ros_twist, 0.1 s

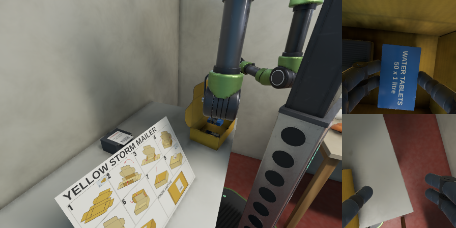R 385 -281 142, 25 0 -97, 23 -97 6, 71, tips 0 -45 145, 12 43 146, -12 44 147. L 294 -83 81, 24 6 -97, 24 -97 0, 44, tips 0 31 145, 12 -30 146, -12 -30 146. Base. Camera -195 663 582, 68 -55 -48, -63 -78 0

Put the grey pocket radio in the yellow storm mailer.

right_twist: {linear: {x: 0.000, y: 0.000, z: 0.000}, angular: {x: 0.00, y: 0.00, z: 0.00}}
right_gripper: {position: 0.072}
right_thumb: {thumb_x: 0.000, thumb_y: 0.000, thumb_z: 0.000}
right_index: {index_x: 0.000, index_y: 0.000, index_z: 0.000}
right_middle: {middle_x: 0.000, middle_y: 0.000, middle_z: 0.000}
left_twist: {linear: {x: 0.007, y: -0.004, z: -0.110}, angular: {x: 0.00, y: 0.00, z: 0.00}}
left_gripper: {position: 0.030}
left_thumb: {thumb_x: 0.000, thumb_y: 0.000, thumb_z: 0.000}
left_index: {index_x: 0.000, index_y: 0.000, index_z: 0.000}
left_middle: {middle_x: 0.000, middle_y: 0.000, middle_z: 0.000}
cmd_vel: {linear: {x: 0.000, y: 0.000}, angular: {z: 0.00}}
